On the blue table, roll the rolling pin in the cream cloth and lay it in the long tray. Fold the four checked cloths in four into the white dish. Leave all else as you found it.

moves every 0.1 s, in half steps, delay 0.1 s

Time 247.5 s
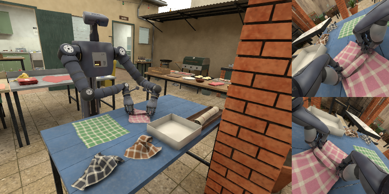C518 R479621519518598499524495403000t515539625i521551626m505551624r489545619l473549609e404578491 L510623517486599500527504596000t514462624i521450626m506450625r488453622l473451610e492577610

R499478502 L500478500
R500478500 L498478499
R500480500 L498478499
R500482500e510488491 L498480499
R500486500e513484486 L500486500
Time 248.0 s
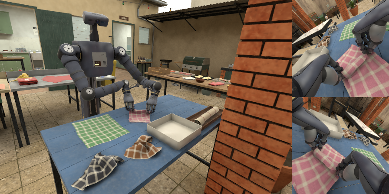C518 R479615519518598499524495403000t515539625i521551626m505551624r489545619l473549609e405576490 L510616516486599500527504596000t514462624i521450626m506450625r488453622l473451610e493576610

R500490500e512486488 L500492500
Re508490491 L500494500
hold
hold
hold
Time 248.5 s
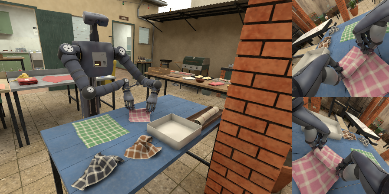C518 R479614519518598499524495403000t515539625i521551626m505551624r489545619l473549609e407574488 L510615517486599500527504596000t514462624i521450626m506450625r488453622l473451610e494575610

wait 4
R500494500 L500494500
R500486500498498499500 L500486500500498500500
R500476500498496499500 L501474503497496501500
R499466497497496501500 L501464503496496500500
R502456494496494500500e514480487 L502452501496494500500
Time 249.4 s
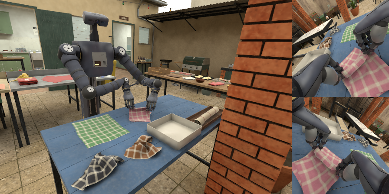C518 R479609519518598498526493404000t515539625i521551626m505551624r489545619l473549609e408573487 L510609517486599498525505597000t514462624i521450625m506450625r488453622l473451610e495574612

R505448493494492500500e535446463 L504442502496492500500
R505444489494488500500e539430454 L504440502494488500500
R505444483493484501500e524442458 L505442498494484500500
R508446475494480500500e508454460 L504446495494480500500
R511446468492478499500e499458456 L508446492492476499500
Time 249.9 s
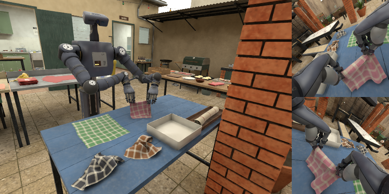C518 R480595516518598495537488408000t514540625i521551626m504551624r489545619l473549609e415558476 L511595516487599492514510598000t514461624i521450626m506450625r488453622l473451610e496572615

R514448462492476499500t507540477e494458454 L509450489492476499500
R516454457494476500500 L512454488492476499500
R517462455494476500500 L513460486494478500500
R518468453493478497500i497477488 L514468482494478500500
R518472451494480498500t507535479 L512472477494480498500
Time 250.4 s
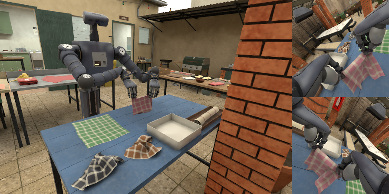C518 R485583504521598492556482420000t513546623i521545624m504554625r489545619l473549609e411548464 L514583513491598482492517598000t514461624i521450626m506449625r488453622l473451610e497572614

R520476448494482498500m501487494 L512474472494482498500
R519478445494482498500e469468461 L512478466493482497500
R522480442494482498500e467466460 L513480460493480495500
R525482441493482495500 L513482458495480496500
R524486443495482496500 L515486459494482498500
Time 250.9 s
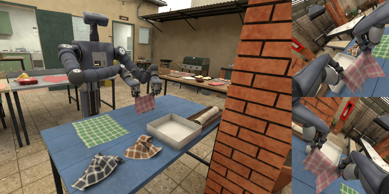C518 R491576487525596491570475433000t512547622i521545624m504556626r489545619l473549609e402540454 L519576502498597475473524593000t514461624i521450626m506449625r488453622l473451610e497573605

R526490444494482498500 L517492459494482498500
R530494445494482498500 L519496460494484498500
R531498448495486496500e482484486 L522498459495486496500
R532500450495490496500e488484488 L523500460495488496500
R532500450497490497500 L525500461497490497500
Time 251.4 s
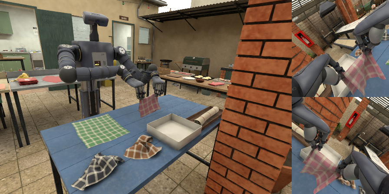C518 R499574474529595490578471445000t512547622i521545624m504556626r489545619l473549609e396535449 L524574492504596471462528588000t514461624i521450626m506449625r488453622l473451610e496574594

R534498449497490497500 L528500460497492497500
R534498449495492496500 L529498456495492496500
R536500452495492496500 L529500458495490496500
R532500459497492497500 L526500463496492498500
R524500469499494497500 L522498473496494498500
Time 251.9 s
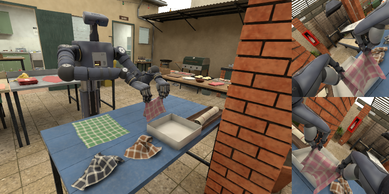C518 R508574460532594490582467453000t512547622i521545624m504556627r489545619l473549609e397534449 L532574480509594468455532583000t514461624i521450626m506449625r488453622l473451610e495572583

R515500480e506490500 L514500482
R509500489498498499500 L508500491499498497500
R504498495 L503500497
hold
L500498500
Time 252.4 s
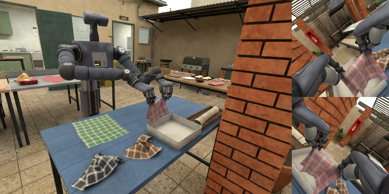C518 R512574456533594490583466455000t512547622i521545624m504556627r489545619l473549609e398533449 L535574476511594467454534582000t514461624i521450626m506449625r488453622l473451610e495571581

R500500500
hold
hold
hold
hold
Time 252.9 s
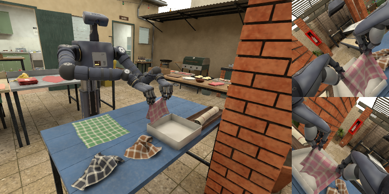C518 R512574456533594490583466455000t512547622i521545624m504556627r489545619l473549609e398533449 L535574476511594467454534582000t514461624i521450626m506449625r488453622l473451610e495571581

B506500508
B518500523
R504502500 L504504500 B527501536
B528501537
L509506499499498502500 B518500524
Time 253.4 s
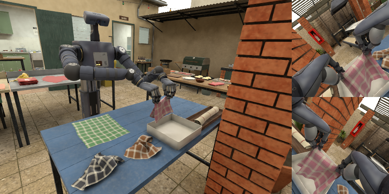C518 R526574460534594492586466462000t512547622i521545624m504556627r489545619l473549609e416533444 L548574482513594468447534578000t514461624i521450626m506449625r488453622l473451610e502571584

hold
L481488503
hold
R486492507
hold
